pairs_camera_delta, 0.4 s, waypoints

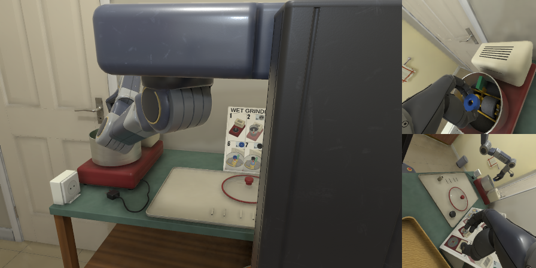R 521 -4 962, -5 80 60, -100 0 -8, 30, tips 15 24 124, 24 69 125, 6 69 125, -10 40 66, -22 39 60. L -311 -56 1046, 0 95 31, 78 20 -60, 33, tips 15 -21 124, 23 -70 125, 5 -70 125, -10 -43 56, -22 -42 51. Base. Camera 542, 1 -95 -32

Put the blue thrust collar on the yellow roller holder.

R: position x=+0 y=+0 z=+0 rotation rx=+0.0 ry=+0.2 rz=+0.2 grip=-1 thumb thumb_x=+0 thumb_y=+0 thumb_z=+0 index index_x=+0 index_y=+1 index_z=+0 middle middle_x=+0 middle_y=+0 middle_z=+0 ring ring_x=+0 ring_y=+0 ring_z=+0 little little_x=+0 little_y=+0 little_z=+0 | L: position x=-43 y=+31 z=+20 rotation rx=+0.5 ry=-3.9 rz=-1.1 grip=-15 thumb thumb_x=+5 thumb_y=-43 thumb_z=-18 index index_x=-2 index_y=+23 index_z=-8 middle middle_x=+0 middle_y=+21 middle_z=-9 ring ring_x=+0 ring_y=+0 ring_z=+0 little little_x=+1 little_y=+1 little_z=+2 | base forward=+0 left=+1 turn_left=-0.1
